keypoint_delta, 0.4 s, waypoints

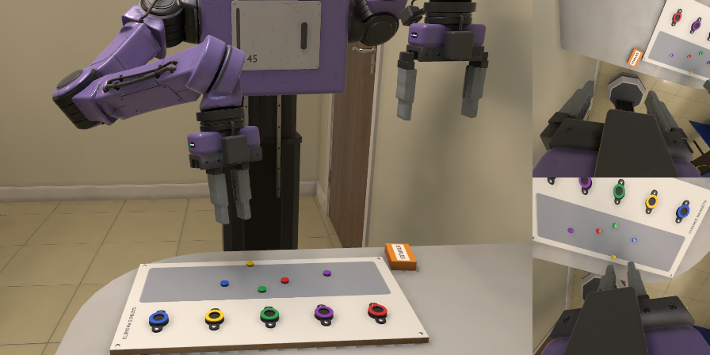R -49 291 665, 11 98 -18, -87 1 -49, 24. L 256 149 724, 0 100 0, -99 0 -17, 94. Camera 379, 0 33 94, 100 0 0

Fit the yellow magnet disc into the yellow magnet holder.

R523561498509496493513495487 L500500500
